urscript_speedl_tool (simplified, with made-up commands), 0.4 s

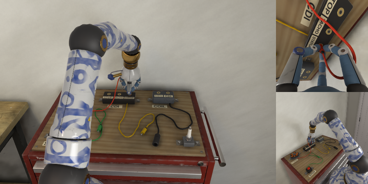R -40 568 926, -5 97 24, 6 -24 97, 8, tips 0 -13 145, 10 6 144, -9 7 144. Base. Camera 620, 0 53 85, 100 0 0

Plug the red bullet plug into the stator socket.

speedl(in_tool([0.000, 0.001, -0.001, 0.00, 0.00, 0.00]), a=5)
rq_move(209)
set_thumb([0.000, -0.063, 0.025])
set_index([0.074, 0.041, 0.039])
set_middle([-0.074, 0.043, 0.038])
set_base([0.000, 0.000, 0.000])
